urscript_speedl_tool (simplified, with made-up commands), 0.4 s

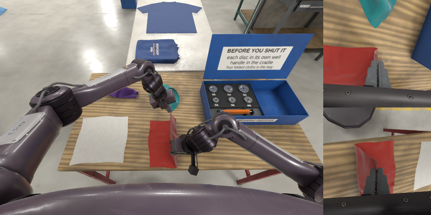R 52 632 191, -38 92 7, -92 -38 -5, 2. L 39 632 408, 37 93 0, 92 -37 11, 1. Base. Head 0 56. Camera 749, 0 83 55, 100 0 0

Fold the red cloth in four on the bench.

right: speedl(in_tool([0.013, 0.040, 0.088, 0.30, 0.07, 0.02]), a=5)
right: rq_move(246)
left: speedl(in_tool([0.002, -0.090, 0.036, 0.02, 0.01, 0.02]), a=5)
left: rq_move(254)
set_base([0.000, 0.000, 0.000])
set_head([0.00, 0.00])
